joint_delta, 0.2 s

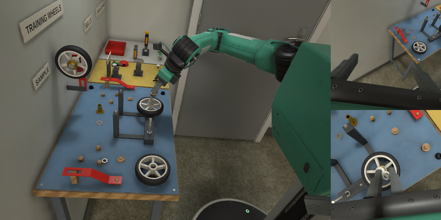R joints 62 67 -60 131 -121 97 82, 505 -335 954, 39 -17 -91, -41 -91 -1, 16. L joints 27 72 30 144 -79 90 16, 378 316 1208, 71 -39 -59, -59 -79 -18, 110. Torso joints 596. Base. Camera 552 392 1413, -11 -79 -61, -99 4 13

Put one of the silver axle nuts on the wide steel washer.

R502472497506497517515484 L500499501500500500500500 B500500500
